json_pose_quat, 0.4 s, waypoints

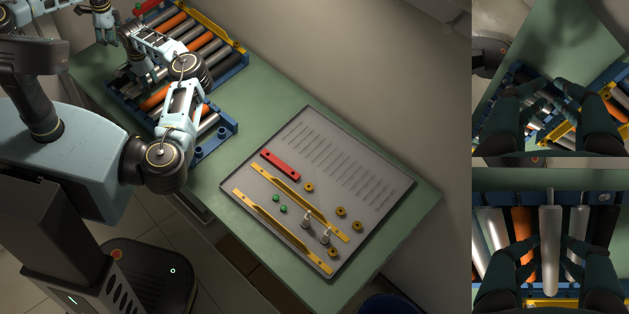R 516 40 79, 0 0 -100, 48 88 0, 22, tips 19 -19 130, 19 20 130, -19 19 130, -19 -19 130. L 604 178 154, 0 0 -100, 99 14 0, 9, tips 19 13 131, 19 -12 131, -19 -12 131, -19 12 131. Base. Camera -377 -523 1264, 51 14 -85, 28 -96 0
{"right": {"position": [0.516, 0.040, 0.079], "rotation": [0.001, -0.248, -0.969, 0.000], "gripper": 0.022, "thumb": [0.019, -0.019, 0.130], "index": [0.019, 0.020, 0.130], "middle": [-0.019, 0.019, 0.130], "ring": [-0.019, -0.019, 0.130]}, "left": {"position": [0.604, 0.178, 0.154], "rotation": [0.001, 0.654, 0.756, -0.001], "gripper": 0.009, "thumb": [0.019, 0.013, 0.131], "index": [0.019, -0.012, 0.131], "middle": [-0.019, -0.012, 0.131], "ring": [-0.019, 0.012, 0.131]}, "base": [0.000, 0.000, 0.000]}

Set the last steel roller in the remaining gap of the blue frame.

{"right": {"position": [0.518, 0.039, 0.065], "rotation": [-0.004, -0.244, -0.970, 0.002], "gripper": 0.008, "thumb": [0.019, 0.007, 0.116], "index": [0.019, -0.022, 0.102], "middle": [-0.019, -0.021, 0.104], "ring": [-0.019, 0.021, 0.104]}, "left": {"rotation": [0.000, 0.654, 0.756, 0.000], "index": [0.019, -0.013, 0.131], "middle": [-0.019, -0.013, 0.131], "ring": [-0.019, 0.013, 0.131]}}
